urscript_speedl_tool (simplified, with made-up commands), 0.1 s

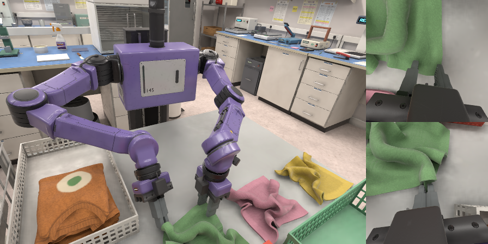R -29 516 344, 32 78 -55, -73 -18 -67, 4. L 96 517 399, -6 100 -4, -50 0 87, 34. Base. Camera 1319, 3 51 86, 100 -5 0

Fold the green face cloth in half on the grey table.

right: speedl(in_tool([0.000, 0.000, 0.000, 0.00, 0.00, 0.00]), a=5)
right: rq_move(238)
left: speedl(in_tool([-0.001, 0.000, 0.010, 0.00, 0.00, 0.00]), a=5)
left: rq_move(164)
set_base([0.000, 0.000, 0.00])
